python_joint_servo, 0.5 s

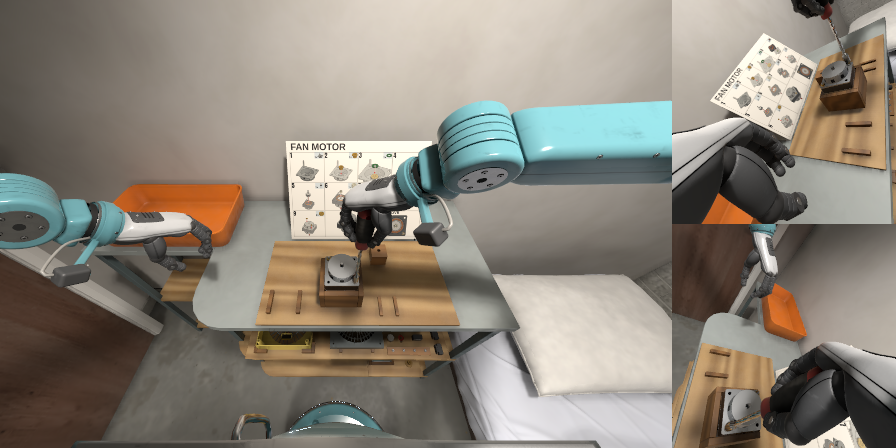R joints 111 41 -97 127 78 -55 40, 399 -48 264, -1 0 -100, 60 80 -1, 18, tips 15 29 124, 24 61 125, 6 62 123. L joints 119 86 -118 130 85 -48 5, 398 287 202, -1 -1 -100, -76 64 0, 31, tips 15 -24 124, 24 -70 125, 6 -70 125. Torso joints 320. Base. Head 0 47. Camera 143 0 575, 68 0 -73, 0 -100 0
right.servo_j([1.938, 0.711, -1.691, 2.225, 1.356, -0.966, 0.706])
right.gripper.move(0.018)
right.move_thumb(0.015, 0.029, 0.124)
right.move_index(0.024, 0.061, 0.125)
right.move_middle(0.006, 0.062, 0.123)
left.servo_j([2.073, 1.496, -2.057, 2.272, 1.482, -0.833, 0.093])
left.gripper.move(0.031)
left.move_thumb(0.015, -0.024, 0.124)
left.move_index(0.024, -0.070, 0.125)
left.move_middle(0.006, -0.070, 0.125)
torso.move(0.320)
base.move(0.000, 0.000, 0.000)
head.move(0.000, 0.823)

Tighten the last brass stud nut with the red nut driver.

right.servo_j([1.975, 0.375, -1.677, 2.256, 1.196, -1.663, 2.006])
right.gripper.move(0.002)
right.move_thumb(0.017, 0.043, 0.120)
right.move_index(0.022, 0.055, 0.123)
right.move_middle(0.006, 0.056, 0.122)
left.servo_j([2.074, 1.495, -2.056, 2.271, 1.482, -0.834, 0.093])
head.move(0.002, 0.824)
